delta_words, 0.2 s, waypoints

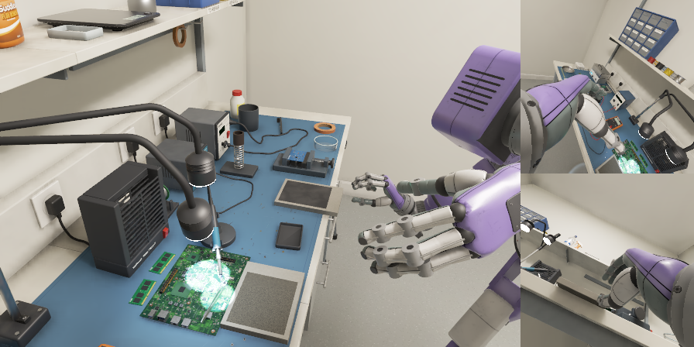R 282 609 936, -99 11 5, -11 -99 0, 32, tips 15 23 124, 24 70 125, 6 70 125, -10 40 65. L 145 251 348, -73 46 51, 56 -3 83, 96, tips 15 12 123, 21 -106 124, 4 -106 125, -13 -107 122. Camera 629, 1 51 86, 100 -1 0

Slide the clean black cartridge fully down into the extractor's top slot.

R left 13 down 14 away 4 tipaway 1 cw 2 tipleft 5 open 2t500499500i500502500m500502500r500500501 L right 0
